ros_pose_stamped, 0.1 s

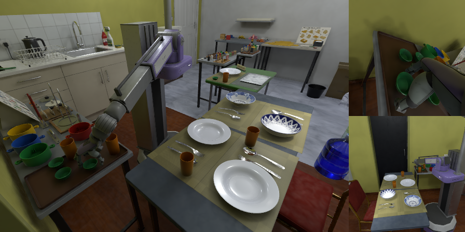R 47 -756 26, 0 0 -100, -85 -53 0, 75, tips 15 2 122, 23 93 122, 6 93 123, -9 32 78, -19 32 70. Base. Camera 647 -1054 609, -41 74 -53, 89 46 -3
pose: {position: {x: 0.0470, y: -0.7565, z: 0.0262}, orientation: {x: 0.874, y: -0.485, z: 0.000, w: 0.000}}
gripper: {position: 0.0755}
thumb: {thumb_x: 0.0153, thumb_y: 0.0023, thumb_z: 0.1221}
index: {index_x: 0.0235, index_y: 0.0928, index_z: 0.1222}
middle: {middle_x: 0.0062, middle_y: 0.0927, middle_z: 0.1230}
ring: {ring_x: -0.0087, ring_y: 0.0316, ring_z: 0.0778}
little: {little_x: -0.0186, little_y: 0.0318, little_z: 0.0702}
base: {forward: 0.0000, left: 0.0000, turn_left: 0.000}

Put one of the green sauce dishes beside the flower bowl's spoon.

pose: {position: {x: 0.0464, y: -0.7567, z: 0.0256}, orientation: {x: 0.874, y: -0.485, z: 0.000, w: 0.000}}
gripper: {position: 0.0711}
thumb: {thumb_x: 0.0153, thumb_y: 0.0063, thumb_z: 0.1221}
index: {index_x: 0.0235, index_y: 0.0898, index_z: 0.1232}
middle: {middle_x: 0.0062, middle_y: 0.0897, middle_z: 0.1230}
ring: {ring_x: -0.0084, ring_y: 0.0313, ring_z: 0.0774}
little: {little_x: -0.0181, little_y: 0.0320, little_z: 0.0704}
base: {forward: 0.0000, left: -0.0001, turn_left: 0.000}
